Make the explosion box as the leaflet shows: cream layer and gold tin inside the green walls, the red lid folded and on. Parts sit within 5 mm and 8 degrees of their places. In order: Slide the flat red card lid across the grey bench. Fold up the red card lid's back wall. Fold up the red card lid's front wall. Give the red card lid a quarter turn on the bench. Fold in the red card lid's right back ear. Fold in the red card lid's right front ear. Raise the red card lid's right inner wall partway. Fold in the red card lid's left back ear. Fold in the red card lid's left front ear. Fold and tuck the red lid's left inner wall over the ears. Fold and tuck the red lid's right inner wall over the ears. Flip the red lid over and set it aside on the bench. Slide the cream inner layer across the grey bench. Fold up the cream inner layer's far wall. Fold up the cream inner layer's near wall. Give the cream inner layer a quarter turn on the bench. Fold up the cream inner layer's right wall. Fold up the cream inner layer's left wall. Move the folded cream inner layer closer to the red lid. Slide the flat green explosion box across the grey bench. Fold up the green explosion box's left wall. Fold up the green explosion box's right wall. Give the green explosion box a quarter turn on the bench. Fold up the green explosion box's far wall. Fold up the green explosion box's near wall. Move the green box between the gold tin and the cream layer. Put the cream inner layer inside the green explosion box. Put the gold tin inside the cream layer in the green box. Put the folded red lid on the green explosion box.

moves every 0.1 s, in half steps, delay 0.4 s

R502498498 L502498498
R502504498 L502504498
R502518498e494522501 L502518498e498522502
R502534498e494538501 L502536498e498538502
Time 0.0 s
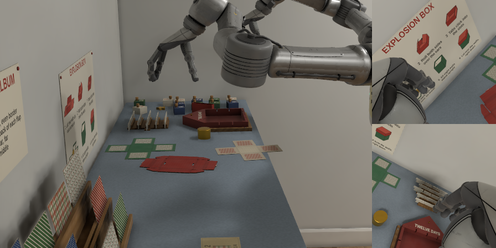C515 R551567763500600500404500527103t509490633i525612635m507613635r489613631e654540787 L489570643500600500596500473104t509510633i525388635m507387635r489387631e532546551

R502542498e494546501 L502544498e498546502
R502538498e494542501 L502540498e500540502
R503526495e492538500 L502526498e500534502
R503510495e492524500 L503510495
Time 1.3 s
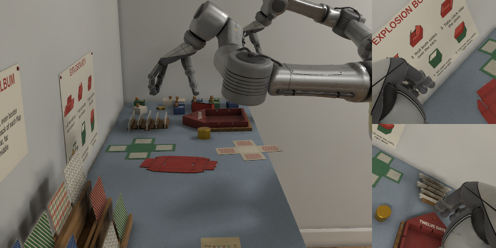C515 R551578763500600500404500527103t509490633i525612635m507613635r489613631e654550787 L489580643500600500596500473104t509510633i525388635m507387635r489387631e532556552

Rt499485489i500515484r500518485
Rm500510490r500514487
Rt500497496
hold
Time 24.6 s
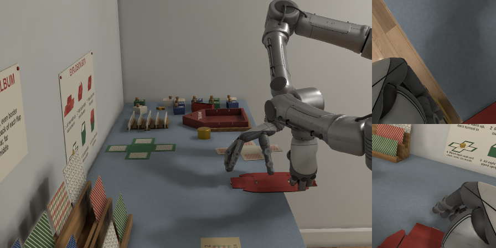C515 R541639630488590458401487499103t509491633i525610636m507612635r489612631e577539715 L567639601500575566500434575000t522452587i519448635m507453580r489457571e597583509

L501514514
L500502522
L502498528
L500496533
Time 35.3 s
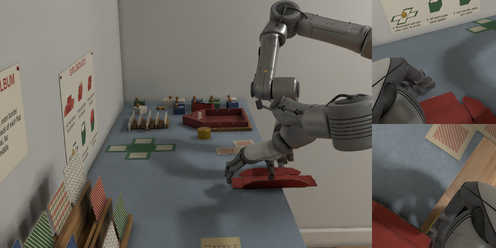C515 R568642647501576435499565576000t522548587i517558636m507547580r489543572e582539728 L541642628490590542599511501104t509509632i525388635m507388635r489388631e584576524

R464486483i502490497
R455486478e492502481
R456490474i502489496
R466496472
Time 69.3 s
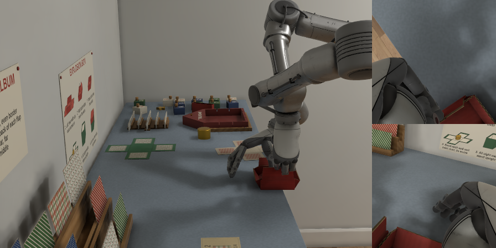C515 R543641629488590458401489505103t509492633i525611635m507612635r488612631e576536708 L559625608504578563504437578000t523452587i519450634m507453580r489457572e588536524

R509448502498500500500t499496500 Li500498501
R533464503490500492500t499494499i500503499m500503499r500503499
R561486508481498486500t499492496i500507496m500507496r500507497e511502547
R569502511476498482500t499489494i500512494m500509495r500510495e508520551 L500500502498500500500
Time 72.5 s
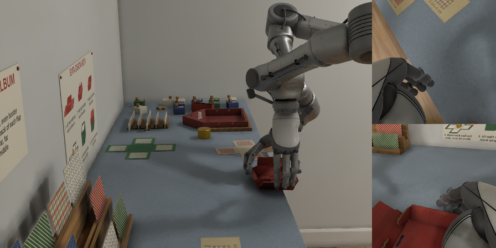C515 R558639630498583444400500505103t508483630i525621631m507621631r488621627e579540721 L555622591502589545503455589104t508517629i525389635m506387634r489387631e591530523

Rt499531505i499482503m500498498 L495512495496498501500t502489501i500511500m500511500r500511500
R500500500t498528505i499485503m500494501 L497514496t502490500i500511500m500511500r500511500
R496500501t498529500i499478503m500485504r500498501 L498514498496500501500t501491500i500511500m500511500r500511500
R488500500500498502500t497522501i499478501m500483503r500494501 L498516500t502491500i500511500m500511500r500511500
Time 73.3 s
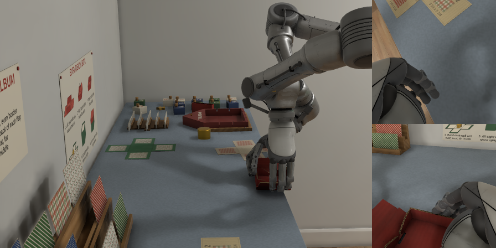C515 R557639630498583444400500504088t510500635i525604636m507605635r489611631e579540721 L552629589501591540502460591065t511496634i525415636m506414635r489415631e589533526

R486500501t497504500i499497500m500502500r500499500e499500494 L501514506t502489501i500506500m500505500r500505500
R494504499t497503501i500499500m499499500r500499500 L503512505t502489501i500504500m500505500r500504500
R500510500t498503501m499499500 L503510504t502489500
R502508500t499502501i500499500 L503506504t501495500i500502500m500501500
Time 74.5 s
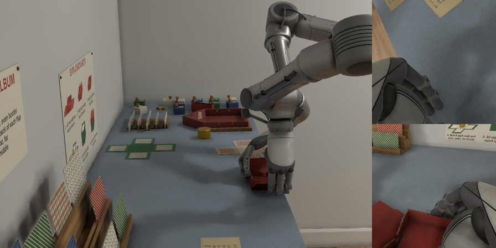C515 R552640630499583444400500502095t509490633i525601635m506602635r489601631e579540720 L552635591500591540501460591016t516466634i525434635m507433635r489432631e586537528

Rt498507501m500498500r500498500
Rt498507501
Rt498507501
Rt498507501 L499510506498502500500
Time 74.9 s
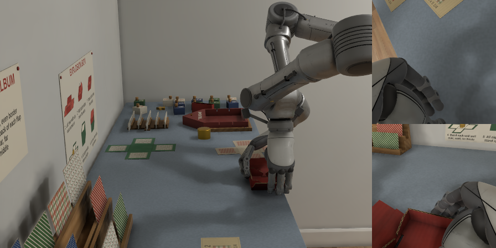C515 R552640630499583444400500502094t509491633i525601635m506601635r489602631e579540720 L552635591500591540501460591016t516466634i524433635m506433636r489432631e586537528

Rt498507501 L497526517498504500500e479514529
Rt498506501 L497528525
Rt497506501 L500514529500502500500
Rt497506501 L502500528510500500500
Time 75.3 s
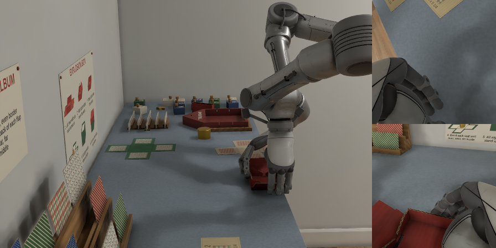C515 R552641630499583444400500502092t509493634i525601635m506601635r489601631e579540720 L552635591500592540501460592017t516466634i525433635m506433636r489432631e586537529

R502500500500498500500t498507501 L503494524526500499500
R502500500t498507501 L505490524536500499500t500501500
R502498500500500500500t497506501 L504486528541500500500
Rt497506501 L503486536539500500500
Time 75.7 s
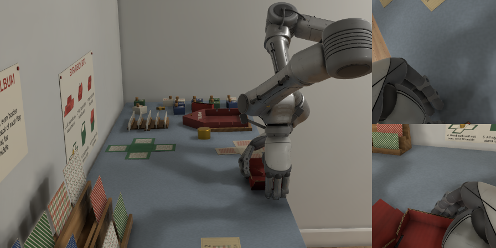C515 R551641630499583444400500501092t509493633i525601635m506601635r489601631e579540720 L551639597501591542503458591016t516465634i525433635m506433636r489432631e582539533

Rt497506501 L502492542533500500500
Rt497506501 L502500540528500498500t500502500
Rt497506501 L502508532524500499500
R502500500t497506501 L502512522516500501500
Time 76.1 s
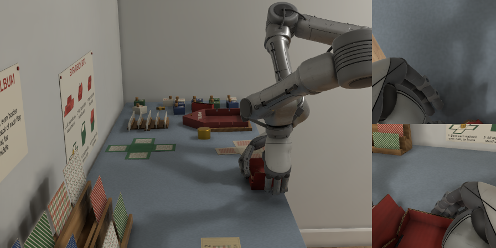C515 R551640630499583444400500501092t509493634i525601635m506601635r489601631e579540721 L552637603502577564502436577016t516465634i525433635m506433636r489433631e587544523

Rt497506501m501498500 L503512516t499504501
Rt497506501 L504512509494500501500t499504501
Rt497506501 L504512499482500500500t499504502
Rt498508501m500497500 L502512489471500500500e478474541
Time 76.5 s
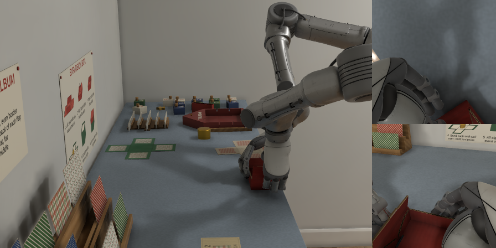C515 R551641630499583444400500501092t509493634i525601635m506601635r488601631e579540721 L552637610502565576502424565015t516464633i525433635m506433636r489433631e588550520

Rt498508501 L502510481469500500500e477472547
Rt498507501 L503508483476500501500t501495499
Rt498507501i501496500r501498500 L502506489486500501500t502491498
Rt498507501 L502502500498500500500t502490498
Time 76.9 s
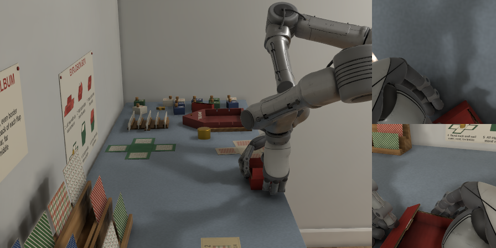C515 R551641630499583444400500501092t509493634i525601635m507601635r489601631e579540721 L552639610502571570502430571023t515472636i525433635m506433636r489432631e585548524

Rt498507501 L502498510510500500500t502487498
Rt498507501i500497501 L504496518516500499500t502486497
Rt498507501r500497501 L502498520512500500500t502489497
Rt498507502 L501500524498500500500t502492498
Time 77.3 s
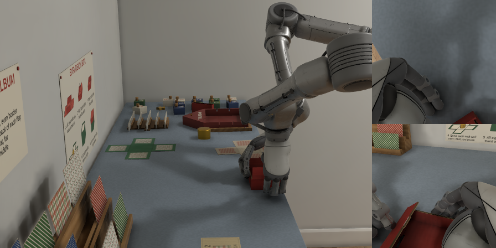C515 R552641630499583444400500501091t509494634i526601635m507601635r489601631e579540720 L552640608502577564502436577025t514474636i525433635m506433636r489433631e584545527

Rt498507501 L502506528480500500500
Rt498507501r500499500 L500508529460502496500t500498500
Rt498507501 L498510531441508491500t500501501
Rt498506501 L496518531431510483500t499503502
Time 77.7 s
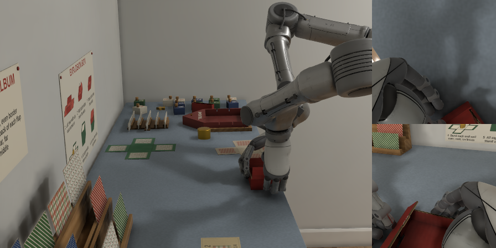C515 R551641630499583444400500501091t509493634i526601635m506601635r489601632e579540721 L552638611502572569502431572012t517461633i525433635m506433636r489433631e584547526

Rt498506501 L494526532428510476500t499505503
Rt498506501 L493536528429508469500t498509504
Rt497506501 L495542524431506469500t497513505
R496502501500500500500t497506501 L498502498502500502500t496519506i500499500r500499500
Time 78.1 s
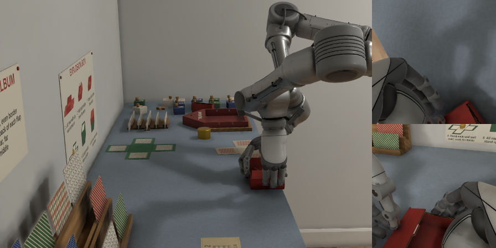C515 R552640630499583444400499501091t509494634i525602635m506602635r489602631e578540720 L552637614512593536502464593007t518456631i525433635m506433636r489433631e576541548

Rt497505501 L498502490525498511500t495524508m500499500
Rt498506501 Lt495527507
Rt498507501 Lt496522504
Rt498507501 Lt496521503
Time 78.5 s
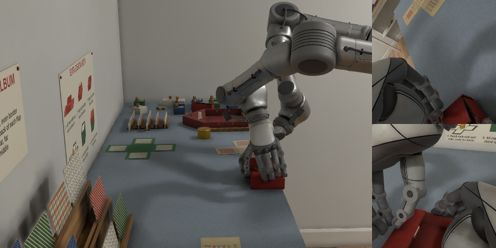C515 R551641631499583444400499501091t509494634i526602635m507602635r489602631e578540720 L551636617524596511503488599002t519451629i525433635m506433636r489432631e572543569

Rt498507501 Li500501500m500501499r500501500
Rt498507501 L507508496518498507500
Rt498507501 L510510488542494516500m500501500
Rt498507501r500497500 L511512484557492519500t498510500
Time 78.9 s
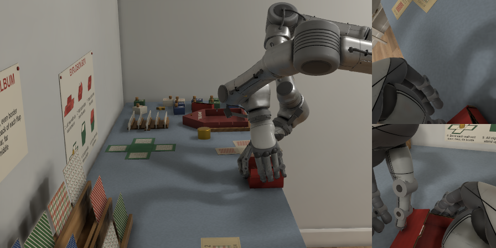C515 R551641631499583444400499502091t509493634i525600635m506601635r489602631e579540721 L551636615521596519502480598019t516467635i525432635m506432636r489432631e572542564

Rt498507501 L509510486561490518500t499507500
Rt498507501 L506510491558490515500t499504500
Rt498507501 L505510495551490512500t500499500
Rt498507501 L504510497538494507500t501496500
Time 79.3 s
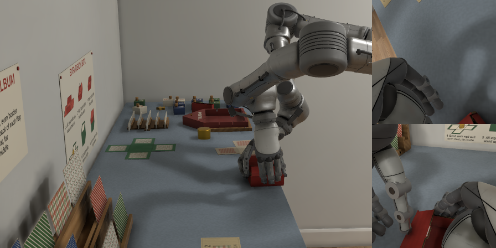C515 R551641631499583444400499501091t509493633i525600635m506601635r489602631e579540721 L552638615512590542501457590025t514474636i525433635m506433635r489433631e576542547

Rt498507501 L502508500525498503500t501494499e518526460
Rt498507501 L502508498504500499500t501493499
Rt498507501 L500508492484500499500t501492499
Rt498507501 L501508485471500500500t501493499
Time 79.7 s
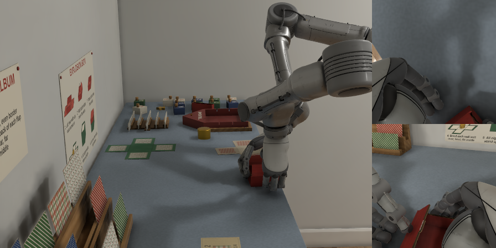C515 R551641630499583444400499501091t509493633i526600635m506601635r489602631e579540721 L552639615501568573501427568027t514476636i525433635m506433635r489433631e583550526

Rt497507501 L502508481470500502500t501493499
Rt497507501 L503508485478500500500t502489498
Rt497507501 L503508493t502487497
Rt497507501 L502508500494500499500t502486497
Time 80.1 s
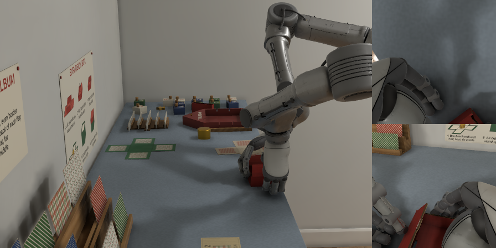C515 R551641630499583444400499501091t509493633i526600635m506601635r489602631e578540721 L552640612501575566502434575025t514475636i525433635m506433635r489433631e583548528

Rt497507501 Lt502489498
Rt497507501 Lt501494499
R504500499t497507501 Lt500499500
Rt497507501 L502500502t499503501
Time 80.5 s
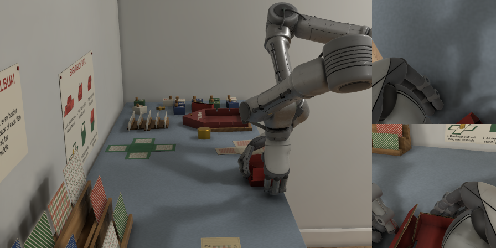C515 R551641630498583444400499502091t509493633i525600635m506601635r489602631e578540720 L552641610501579562502438579015t516465633i525433635m506433635r489433631e582546530

Rt497507501 Lt499506501m500499500
Rt497507501 Lt499506501
Rt497507501 L504500501t499506501
Rt497507501
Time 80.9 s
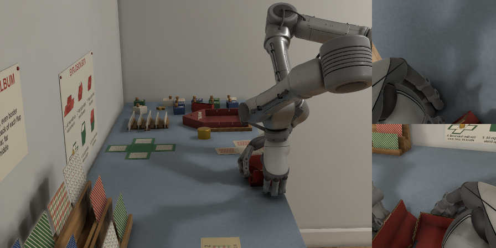C515 R551641630499583444400499501091t509493633i526600635m507601635r489602631e578540721 L552642611501580560502440580011t517460633i525433635m506434635r489433631e581546531

Rt497507501 Lt499504501
Rt497507501 Lm500498500
Rt497507501 Lm500498501
Rt497507501 Lm500497501
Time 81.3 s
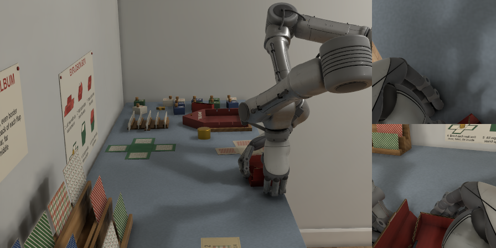C515 R551641630499583444400499501091t509493633i526600635m507601635r489602631e578540721 L552642611501580560502440580016t516465634i525433635m506434635r489433631e581546532

Rt497507501
Rt498506501i500498500 L502500500
Rt499502500i500499500m500499500r500499500 L506494489496494501500
Rt500499500i500501500m500501500r500501500 L509486474492490500500t500501501
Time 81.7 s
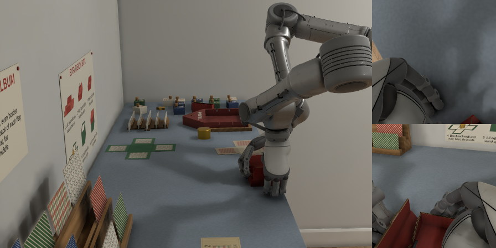C515 R551641630499583444400499501091t509493633i526600635m507601635r489602631e578540721 L552642611501580560502440580017t516467634i525433635m506434635r489433631e581546532

L509480462490490500500t500499500
Rt500499500i500502500m500501500r500501500 L505480454490496500500t500498500m500501500
R502496500m500501500r500502500 L504486460
R502494500t500498500i500503500m500503500r500503500 L502492471494500499500
R502492502t499495498i500508500m500509500r500508500 L501496485
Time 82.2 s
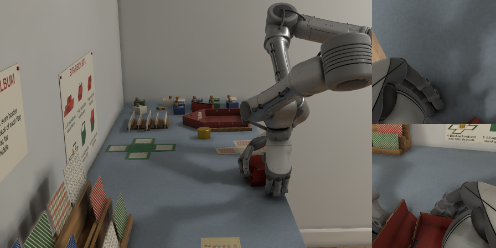C515 R551641630499583444400499501093t509492633i526601635m507602635r489602631e578540721 L553640607499582557498443582020t515468635i525433635m506431636r489433631e583543530

R502490502t499490496i499514498m500512499r500511499 L501496496
Rt499489493i499517495m500513497r500513497
R502494502t499489494i499513494m500512495r500512495
R501496516500498500500t499490495i500510493m500511493r500512493
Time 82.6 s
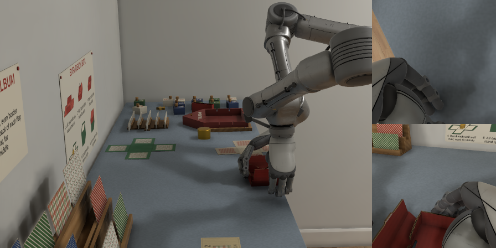C515 R551640630499583444400499501099t509489633i526604635m507604635r489605631e579540721 L553638599498585553497447585018t516466635i525433635m506432636r489433631e585542527

R500498531500494498500i500509494m500509494r500508494e513502534
R501498536500494498500t499496499i500507494r500506496e515508546
R502500532500494500500t500498499i500502497e515510542
R502500520t500500499
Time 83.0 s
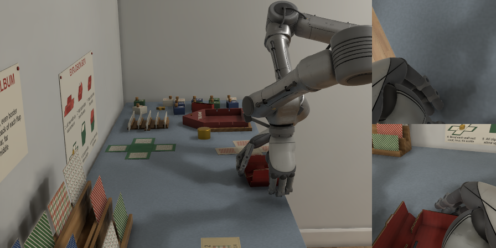C515 R551639631499583444400500501103t507477626i525623631m507622630r489622626e579538722 L553638599498585553497447585018t516466635i525433635m506432636r489433631e585541526

Rt500502500
hold
hold
hold
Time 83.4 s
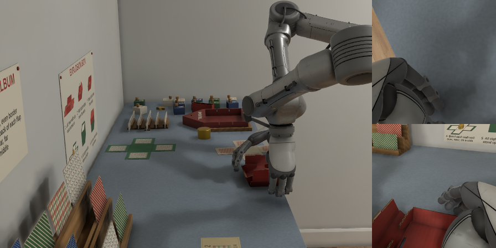C515 R551639637502583444400500497103t507473626i525628625m507627627r489628623e582540730 L553638599498585553497447585018t516466635i525433635m506432636r489433631e585542526

hold
hold
hold
L500496500
